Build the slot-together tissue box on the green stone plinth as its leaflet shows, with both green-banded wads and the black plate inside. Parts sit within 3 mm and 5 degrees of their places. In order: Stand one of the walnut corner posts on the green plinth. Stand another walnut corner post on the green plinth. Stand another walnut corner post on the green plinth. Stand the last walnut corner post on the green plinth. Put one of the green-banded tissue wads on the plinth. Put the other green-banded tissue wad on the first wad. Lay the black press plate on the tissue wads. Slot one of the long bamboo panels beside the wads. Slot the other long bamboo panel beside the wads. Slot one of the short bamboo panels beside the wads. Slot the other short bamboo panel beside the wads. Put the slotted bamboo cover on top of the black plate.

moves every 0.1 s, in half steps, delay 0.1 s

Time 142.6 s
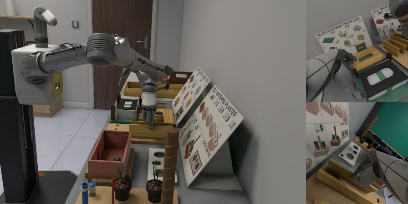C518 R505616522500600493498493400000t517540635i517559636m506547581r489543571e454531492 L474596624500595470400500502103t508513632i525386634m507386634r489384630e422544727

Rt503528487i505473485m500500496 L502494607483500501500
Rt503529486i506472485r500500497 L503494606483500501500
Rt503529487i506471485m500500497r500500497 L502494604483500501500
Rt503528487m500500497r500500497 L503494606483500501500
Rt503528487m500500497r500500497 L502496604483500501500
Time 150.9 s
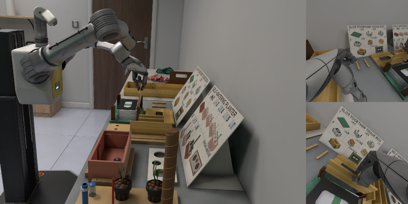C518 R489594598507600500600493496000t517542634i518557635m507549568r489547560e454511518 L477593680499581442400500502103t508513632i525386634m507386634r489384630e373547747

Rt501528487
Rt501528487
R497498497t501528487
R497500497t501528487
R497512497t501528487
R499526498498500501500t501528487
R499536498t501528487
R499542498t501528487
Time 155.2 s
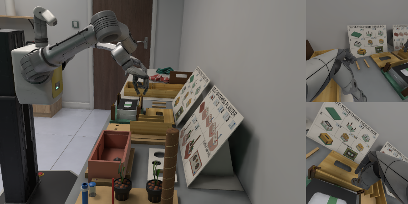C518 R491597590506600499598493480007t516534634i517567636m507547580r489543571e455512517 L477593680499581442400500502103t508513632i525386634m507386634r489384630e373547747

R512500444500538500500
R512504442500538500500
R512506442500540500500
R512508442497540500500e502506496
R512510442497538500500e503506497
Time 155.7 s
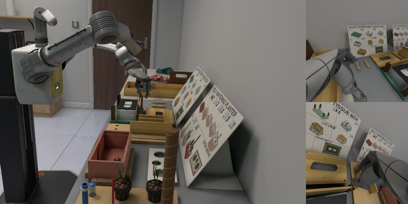C518 R495598574505600497583494444007t516534634i517567636m507547580r489543571e454513513 L477593680499581442400500502103t508513632i525386634m507386634r489384630e373547747

R513512443500538500500e504510492
R512514442500540500500
R512514442499538498500
R512514442497538500500
R513514443500538500500
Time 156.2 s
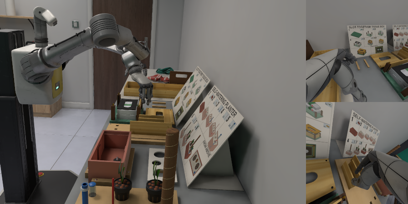C518 R498601560504600495561493421007t516534634i517567636m507547580r489543571e454515510 L477593680499581442400501502103t508513632i525386634m507386634r489384630e373547747

R513514443500538500500
R512514442500538500500
R512516442500538500500
R512514442500540500500
R512514442499538498500
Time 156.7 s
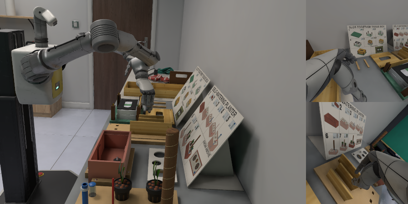C518 R502606545502600494529494404007t516534634i517567636m507547580r489543571e455520505 L477593680499581442400501502103t508513632i525386634m507386634r489384630e373547747

R511514447499534498500
R509512454500532500500
R507508464500524500500
R504504473500516500500
R500502484
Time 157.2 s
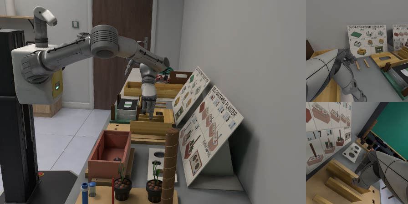C518 R505609533500600494500494400007t516534634i517567636m507547580r489543571e456525500 L477593680499581442400501502103t508513632i525386634m507386634r489384630e373547747

hold
hold
hold
R498512501498502501500
R500526503
R500532500
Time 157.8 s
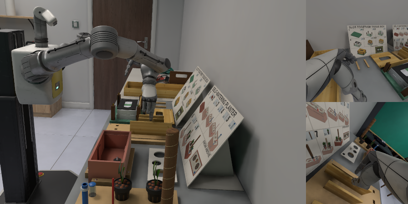C518 R505611532499600493498493400007t516534634i517567636m507547580r489543571e457527502 L477593680499581442400501502103t508513632i525386634m507386634r489384630e373547747

R499528498
R497516497
R499504498
hold
Rt500503500i500496500
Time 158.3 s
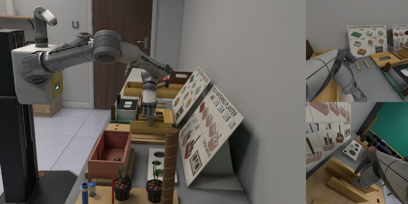C518 R505616532499600493498493400007t516534634i517567636m507547580r489543571e458530502 L477593680499581442400501502103t508513632i525386634m507386634r489384630e373547747

Rt501505500i501494500
Ri501494500
Rt501504500i501494500
Rt500504500i500494500
Rt500504500i500495499
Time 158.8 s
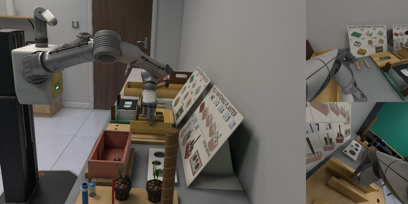C518 R505616532499600493498493400000t517539635i518559636m507547580r489543571e458530502 L477593680499581442400500502103t508513632i525386634m507386634r489384630e373547747

Rt500506498i501492497
Rt502518493i504482492m500500497r500501497
Rt503528487i506472486r500500497
Rt503529486i504470484m500500496r500500497
Rt503529486i503469483m500500497r500500497
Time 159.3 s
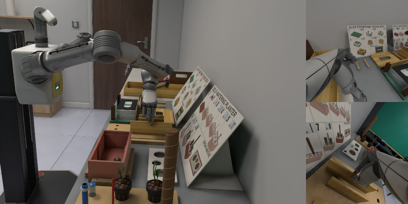C518 R505616532499600493498493400000t517542634i519557636m507547577r489544568e458530502 L477593680499581442400500502103t508513632i525386634m507386634r489384630e373547747

Rt503529486i505470484m500500497r500500497
Rt503529486m500500497r500500497
Rt503529486m500500497r500501497
Rt503529487m500500497r500501497
R497490497t503529487m500500497r500501497
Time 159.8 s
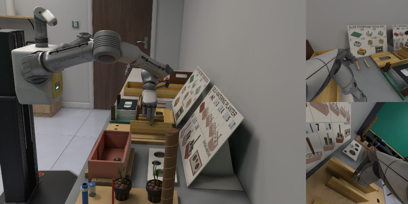C518 R505616532499600493498493400000t517542634i518557636m507547572r489545563e458530502 L477593680499581442400500502103t508513632i525386634m507386634r489384630e373547747

R497472497t503529486m500500497e495484504
R497458500t503529486m500501497r500501498
R497452500t503529486
R496448501499498498500t503529486r500501499
R492442506499496498500t503529487
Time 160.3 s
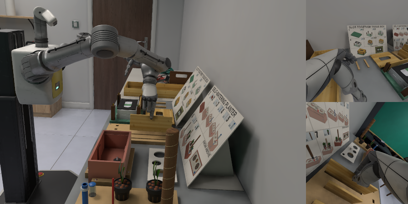C518 R505607532500600493498493400000t517542634i518557636m507548568r489546560e456525502 L477593680499581442400500502103t508513632i525386634m507386634r489384630e373547747

R487440513500490500500t503529487
R481442518500486500500t503529487e484462505
R476448524500482500500t503529486e480450516
R472454533500478500500t503529486e479452519
R469460538500472500500t503529486e483464514
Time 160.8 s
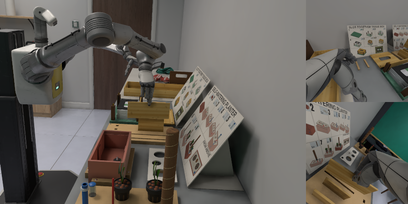C518 R501593538501600493510493401000t517542634i518557636m507548568r489546560e451515502 L477593680499581442400500502103t508513632i525386634m507386634r489384630e373547747

R464466545500468500500t503529486
R459470548500466500500t503529486
R458476550500464500500t503529487
R458480552501464502500t503529487
R458484552500464503500t504529487
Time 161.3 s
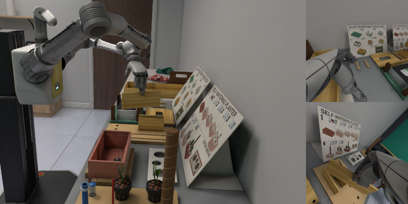C518 R491585551504600493540492409000t517542634i518557636m507548568r489546560e446506505 L477593680499581442400500502103t508513632i525386634m507386634r489384630e373547747

R456486551500464500500t504529486
R456490551500462500500t504529486
R456494551500462500500t504529486
R458496552501464502500t504529486e496484521
R458498552501464502500t504529486
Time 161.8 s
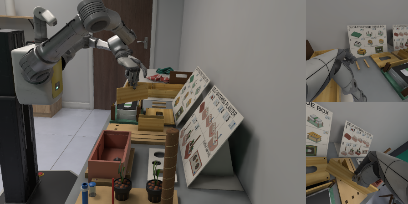C518 R479583567506600494571491430000t517542634i518557636m507548568r489546560e444500510 L477593680499581442400500502103t508513632i525386634m507386634r489384630e373547747

R458498552500462500500t504529487
R456498551500462500500t504529487
R456500551501464502500t504529487
R458502550503464500500t504529486e509504518
R459504551503462500500t504529486e511506520
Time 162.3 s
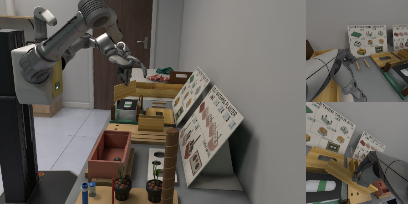C518 R469583580508600496589491456000t517542634i518557636m507548568r489546560e444498515 L477593680499581442400500502103t508513632i525386634m507386634r489384630e373547747

R459504551500462500500t504529486
R458504552500462500500t504529486
R459506548501466502500t504529486
R465510539501470502500t504529487
R473514530503476500500t504529487
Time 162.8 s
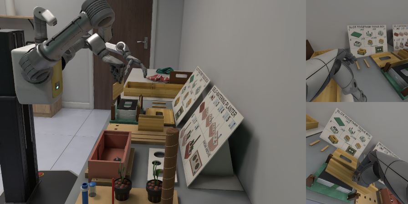C518 R458585595509600499599491490000t517542634i518557636m507548568r489546560e446498523 L477593680499581442400500502103t508513632i525386634m507386634r489384630e374547747

R481520521502484499500t504529487
R489516512500492500500t504529486
R494508502t504529486
Rt504529486
R497498497t504529486
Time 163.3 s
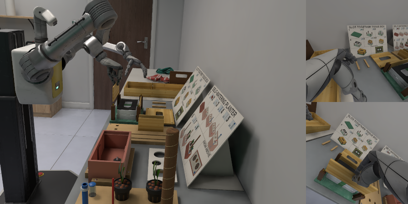C518 R455588599509600499600491498000t517542634i518557636m507548568r489546560e448499527 L477593680499581442400500502103t508513632i525386634m507386634r489384630e374547747

Rt504529486
R499498498503498500500t504529487
R502500496t504529487
R502502493503498500500t504529486
R501502494503500500500t504529486
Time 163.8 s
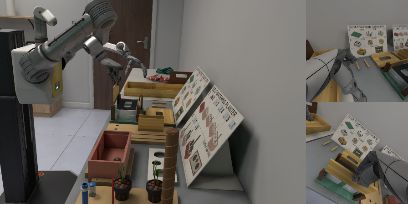C518 R456589598509600501600491499000t517542634i518557636m507548568r489546560e448500525 L477593680499581442400500502103t508513632i525386634m507386634r489384630e374547747

R497502497t504529486
R497504497t504529486
R497508497t504529486
R499510498t504529487
R499510498t504529487
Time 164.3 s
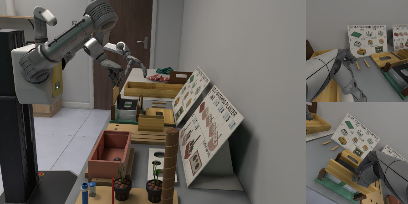C518 R456590598508600502600492498000t517542634i518557636m507548568r489546560e449501525 L477593680499581442400500502103t508513632i525386634m507386634r489384630e374547747

R499510498t504529486
R499510498t504529486
R497510497t504529486
R497506497t504529486
Rt504529486
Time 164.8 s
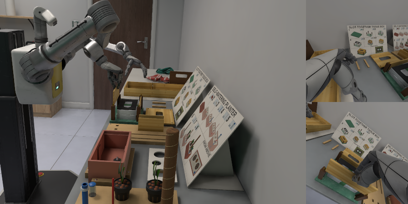C518 R456594598508600502600492498000t517542634i518557636m507548568r489546560e450503527 L477593680499581442400500502103t508513632i525386634m507386634r489384630e374547747

Rt504529487
Rt504529487
Rt504529486
R499506498t504529486
R499520498t504529486
R497534497t504529486e512516518
R496540498t504529486
R497544500t504529487
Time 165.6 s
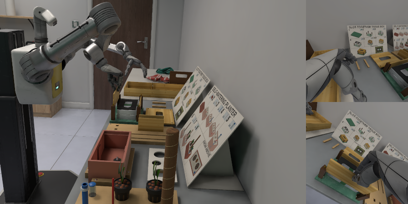C518 R456599598508600502600492498000t517542634i518557636m507548568r489546560e453506530 L477593680499581442400500502103t508513632i525386634m507386634r489384630e374547747

R497548497t504529487
R497546497t504529486
R497536500t504529486
R497524500t504529486
R497516497t504529486
